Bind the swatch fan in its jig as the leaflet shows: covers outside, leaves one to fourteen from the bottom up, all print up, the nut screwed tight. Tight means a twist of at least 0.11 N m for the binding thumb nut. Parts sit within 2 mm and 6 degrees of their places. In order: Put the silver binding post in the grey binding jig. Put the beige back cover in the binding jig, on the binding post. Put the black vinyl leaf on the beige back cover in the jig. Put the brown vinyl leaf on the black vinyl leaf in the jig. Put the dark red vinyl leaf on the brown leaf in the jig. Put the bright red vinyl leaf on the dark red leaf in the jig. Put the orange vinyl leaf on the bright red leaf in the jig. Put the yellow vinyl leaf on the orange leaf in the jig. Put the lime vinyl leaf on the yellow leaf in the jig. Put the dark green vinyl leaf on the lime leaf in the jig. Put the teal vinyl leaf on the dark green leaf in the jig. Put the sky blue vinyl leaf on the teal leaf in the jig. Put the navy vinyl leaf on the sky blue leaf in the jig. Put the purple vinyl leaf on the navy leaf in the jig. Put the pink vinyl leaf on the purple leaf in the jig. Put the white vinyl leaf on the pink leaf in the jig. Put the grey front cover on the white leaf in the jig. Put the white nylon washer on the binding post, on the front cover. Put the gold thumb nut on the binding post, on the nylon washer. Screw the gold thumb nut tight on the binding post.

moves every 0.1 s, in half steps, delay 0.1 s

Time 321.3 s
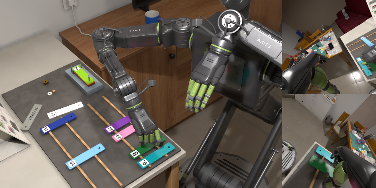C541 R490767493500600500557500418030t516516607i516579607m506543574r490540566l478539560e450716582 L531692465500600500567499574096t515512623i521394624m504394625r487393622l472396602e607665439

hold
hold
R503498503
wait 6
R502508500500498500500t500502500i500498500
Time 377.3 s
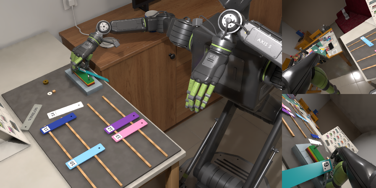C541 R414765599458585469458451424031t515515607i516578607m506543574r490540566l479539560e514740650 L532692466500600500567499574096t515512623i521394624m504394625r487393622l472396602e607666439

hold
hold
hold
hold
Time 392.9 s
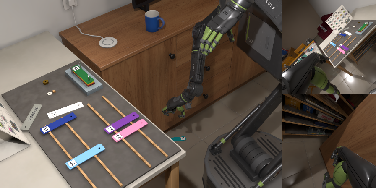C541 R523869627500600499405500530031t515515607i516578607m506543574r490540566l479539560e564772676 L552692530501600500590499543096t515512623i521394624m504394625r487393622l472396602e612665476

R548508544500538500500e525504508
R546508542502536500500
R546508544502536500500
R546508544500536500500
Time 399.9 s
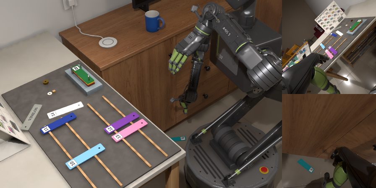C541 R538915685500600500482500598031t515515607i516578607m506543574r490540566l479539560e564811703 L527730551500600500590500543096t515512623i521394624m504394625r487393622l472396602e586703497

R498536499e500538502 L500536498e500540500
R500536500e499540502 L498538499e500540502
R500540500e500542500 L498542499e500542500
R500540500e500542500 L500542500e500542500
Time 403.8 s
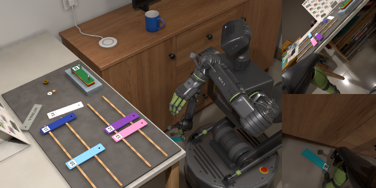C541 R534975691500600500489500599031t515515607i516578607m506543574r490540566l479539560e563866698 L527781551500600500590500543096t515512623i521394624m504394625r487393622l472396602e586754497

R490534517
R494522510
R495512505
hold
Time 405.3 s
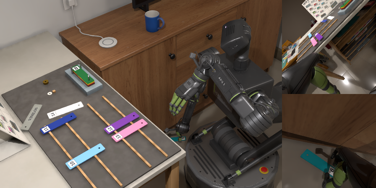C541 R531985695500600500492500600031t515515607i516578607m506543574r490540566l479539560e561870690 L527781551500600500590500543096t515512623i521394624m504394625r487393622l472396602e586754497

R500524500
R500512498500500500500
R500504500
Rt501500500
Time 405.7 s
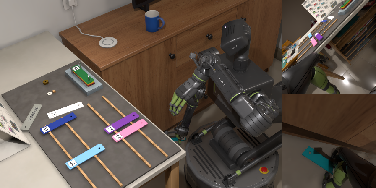C541 R531991695500600500492500600030t515516607i516578607m506543574r490540566l479539560e559873682 L527781551500600500590500543096t515512623i521394624m504394625r487393622l472396602e586754497

hold
Rt502500500
Rt502504500i501495501
Rt502505500
hold
Rt501505500i501495500
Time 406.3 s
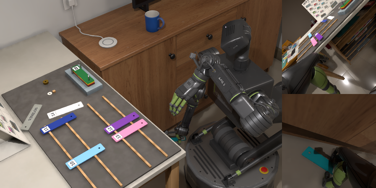C541 R531991695500600500492500600025t516520607i517575608m506543574r490540566l479539560e559873682 L527781551500600500590500543096t515512623i521394624m504394625r487393622l472396602e586754497

Ri500495500
Ri500495500
Ri500495500
Ri500495501
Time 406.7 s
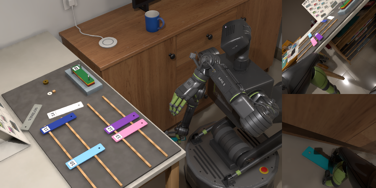C541 R531991695500600500492500600019t517522606i517569607m506543574r490540566l479539560e559873682 L527781551500600500590500543096t515512623i521394624m504394625r487393622l472396602e586754497

Rt500503500
Rt500500499i500499500
Rt500504499i500497499m500500499r500500499l500500499
Rt500507498i501494498m500500497r500500497l501500497
R500498498t500508498i501493497
R500494498t501508498i502491497m500500497r500500497
R501486498t501508497m500500497r500500497l501500497
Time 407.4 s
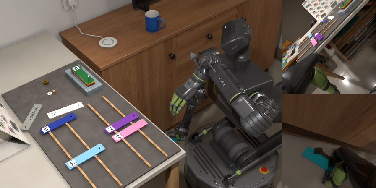C541 R531991695500600500492500600018t517523607i517569608m506543571r490540563l479539557e559873683 L527781551500600500590500543096t515512623i521394624m504394625r487393622l472396602e586754497

R502478500m500500497
R503472497i501491497m500500497r500500497e503484538
R503470495m500500497r500501497l500500498
R505476497
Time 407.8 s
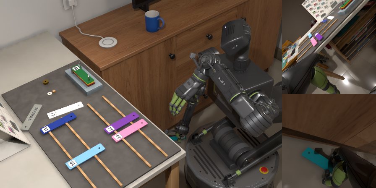C541 R532986694500600500492500600018t517523607i518569608m506544568r490540560l479539554e560870690 L527781551500600500590500543096t515512623i521394624m504394625r487393622l472396602e586754497

R501484498m500500497r500501498l500501498
R501492498
Rm500501498r500501498
hold
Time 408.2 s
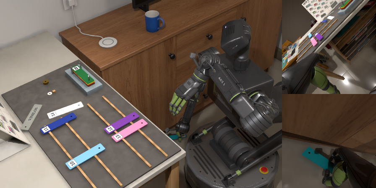C541 R532983694500600500492500600019t518523607i517569608m506544564r490541557l479540552e561869692 L527781551500600500590500543096t515512623i521394624m504394625r487393622l472396602e586754497

Rm500501498l500501499
hold
Rr499501499
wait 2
R503494495
R506490490
R510482483
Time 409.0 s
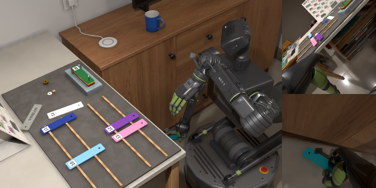C541 R533983693500600500492500600019t518523607i517569608m506545562r490542556l478541551e561869693 L527781551500600500590500543096t515512623i521394624m504394625r487393622l472396602e586754497

R513474476
R516464475500496502500
R515456476500492502500
R512450481500490500500e524482531
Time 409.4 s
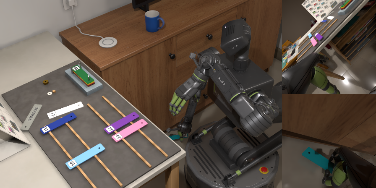C541 R535977689500600500491500600019t518523607i517569608m506545562r490542556l478541551e563867696 L527781551500600500590500543096t515512623i521394624m504394625r487393622l472396602e586754497

R508450483500488500500
R506460490500490500500
R504474493500492500500
R501486498
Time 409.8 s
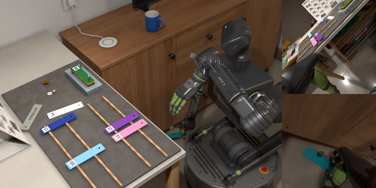C541 R537967685500600500483500599019t518523607i517569608m506545562r490542556l478541551e567863703 L527781551500600500590500543096t515512623i521394624m504394625r487393622l472396602e586754497

hold
hold
hold
R501498498 L500498498
R501492498e500494500 L500492498e500494500
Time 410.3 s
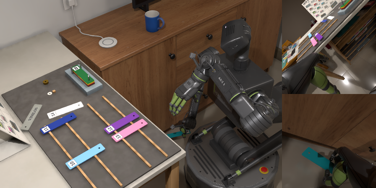C541 R537966685500600500481500598019t518523607i517569608m506545562r490542556l478541551e567862704 L527781551500600500590499543096t515512623i521394624m504394625r487393622l472396602e586754497

R500486500t499508498i501490496r500501500l500501500e500486500 L498486499e500486500
R499478502e500478500 L498480499e498478500
R500472500e500472500 L500472498e500472500
R500464500e500466500 L500466498e500466500
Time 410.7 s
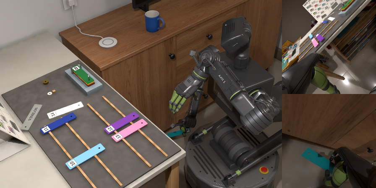C541 R538961685500600500481500598019t517523608i517569608m506545562r490543556l478542551e567858704 L527776551501600500590499543096t515512623i521394624m504394625r487393622l472396602e586749497

R500458500e500460500 L500460498e500462500
R500452500e501456504 L498454499e500456502
R500450500e500456506 L498450499e500456502
R498452500e499456504 L500452498e499458502
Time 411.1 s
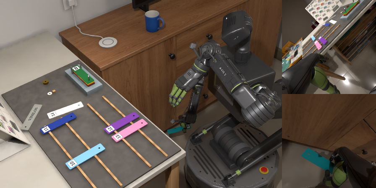C541 R538951685500600500481500598019t517523608i517569608m506545562r490543556l478542551e567848705 L527766551500600500590500543096t515512623i521394624m504394625r487393622l472396602e586740498

R500458498e500460500 L500460498e500460500
R500460498e500460498 L498462499e500460500
R500460500e500460500 L500460498e500460500
R498458500e500458502 L500458498e500460500
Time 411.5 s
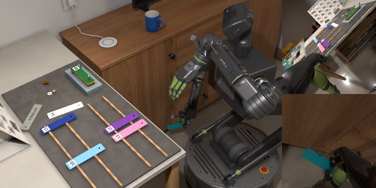C541 R538943685500600500481500598019t517523608i517569608m506545562r490543556l478542551e567842705 L527758551500600500590500543096t515512623i521394624m504394625r487393622l472396602e586734498

R500460500e500460500 L500462498e500460500
R500458500e500460500 L498460499e500460500
R500458498e500460500 L497460497e500460500
R500460500e500460498 L500460498e500460500
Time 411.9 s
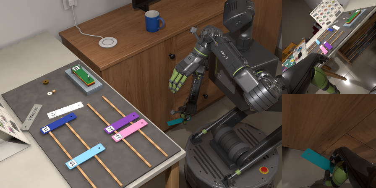C541 R538933685500600500481500598019t517523608i517569608m506545562r490543556l478542551e567831705 L527748551501600500590499543096t515512623i521394624m504394625r487393622l472396602e586723498

R500458500e500458500 L500458498e500460500
R500458498e500460500 L498460499e500460500
R498460500e500460500 L498462499e500460500
R498460500e501460498 L500462498e500460500
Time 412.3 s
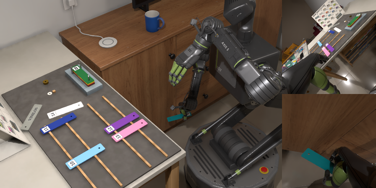C541 R538925685500600500481500598019t517523608i517569608m506545562r490543556l478542551e567824705 L527741551501600500590499543096t515512623i521394624m504394625r487393622l472396602e586716498

R500456500e500458500 L500456498e500458500
R501456498e500458500 L500458498e500458500
R500456498e500458500 L500456498e500458500
R498458500e500458500 L500458498e500458500
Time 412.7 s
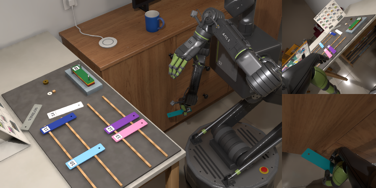C541 R538915685500600500481500598019t517523608i517569608m506545562r490543556l478542551e567813705 L527730551500600500590500543096t515512623i521394624m504394625r487393622l472396602e586704498

R500456500e500458502 L498458499e500458500
R500458500e500460500 L498460499e500460500
R500460500e500460498 L500462498e500460500
R500460500e500460498 L500460498e500460498
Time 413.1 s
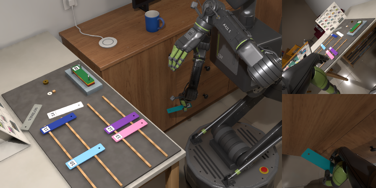C541 R538906685500600500481500598019t517523608i517569608m506545562r490543556l478542551e567804705 L527722551500600500590499543096t515512623i521394624m504394625r487393622l472396602e586695498

R500458498e500458500 L500458498e500460500
R500458498e500460500 L500458498e500460500
R500458500e500460500 L500460498e500460500
R500456500e500458502 L500458498e500458500
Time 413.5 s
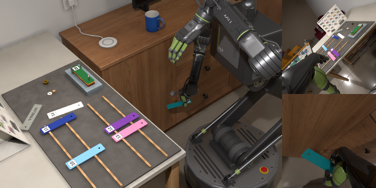C541 R538899685500600500481500598019t517523608i517569608m506545562r490543556l478542551e567797705 L527714551501600500590499543096t515512623i521394624m504394625r487393622l472396602e586689498

R500456500e500458502 L500456498e500458500
R500458500e500460500 L500458498e500460500
R500460500e500460498 L500462498e500460500
R500460498e500460498 L500460498e500460500
